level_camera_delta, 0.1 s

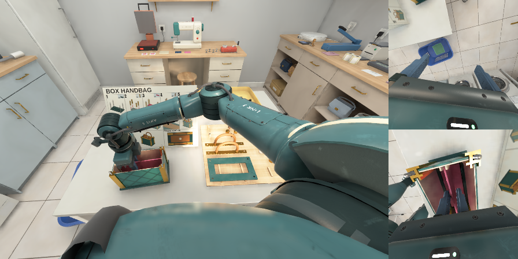R -231 486 281, 1 100 0, -16 0 99, 16. L -547 156 125, 0 100 0, -39 0 -92, 110. Base. Head -29 46. Camera 582, 0 72 70, 100 0 0

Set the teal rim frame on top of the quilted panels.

R500497500 L500500500 E501500
